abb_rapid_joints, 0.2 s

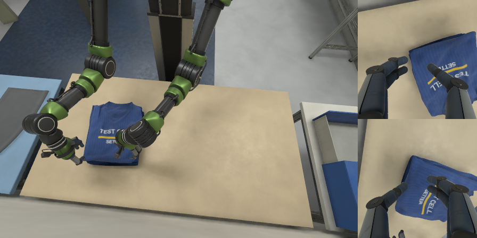R joints 13 29 80 24 -84 138, 667 -313 190, -7 -4 -100, -84 -54 8, 39, tips 0 -28 145, 12 28 147, -12 28 147. L joints -23 31 73 44 -85 93, 638 -103 188, 23 -17 -96, -31 -95 9, 39, tips 0 29 146, 12 -28 147, -12 -27 146. Torso joints 708. Base. Camera 771 141 942, -39 -4 -92, -12 99 1
T_ROB_R: MoveAbsJ [12.5,29.5,79.9,24.4,-83.6,137.7], vmax, fine, tool0;
T_ROB_R: g_MoveTo 38.9;
T_ROB_R: Set_thumb [0.0,-28.3,145.4];
T_ROB_R: Set_index [11.5,27.6,146.7];
T_ROB_R: Set_middle [-11.5,27.8,146.6];
T_ROB_L: MoveAbsJ [-22.7,31.2,73.1,43.7,-84.6,92.9], vmax, fine, tool0;
T_ROB_L: g_MoveTo 39.0;
T_ROB_L: Set_thumb [0.0,28.8,145.9];
T_ROB_L: Set_index [11.5,-27.6,146.8];
T_ROB_L: Set_middle [-11.5,-27.2,146.5];
Set_torso [708.3];
Set_base [0.0,0.0,0.0];

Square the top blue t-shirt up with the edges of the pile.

T_ROB_R: MoveAbsJ [14.1,27.1,85.2,28.7,-89.3,131.3], vmax, fine, tool0;
T_ROB_R: g_MoveTo 39.2;
T_ROB_R: Set_thumb [0.0,-28.9,146.2];
T_ROB_R: Set_index [11.5,28.0,146.7];
T_ROB_R: Set_middle [-11.5,28.0,146.6];
T_ROB_L: MoveAbsJ [-26.3,30.9,75.6,40.2,-83.2,98.4], vmax, fine, tool0;
T_ROB_L: g_MoveTo 38.9;
T_ROB_L: Set_thumb [0.0,28.7,146.0];
T_ROB_L: Set_index [11.5,-27.7,146.8];
T_ROB_L: Set_middle [-11.5,-26.4,146.5];
Set_base [0.0,-0.1,0.0];
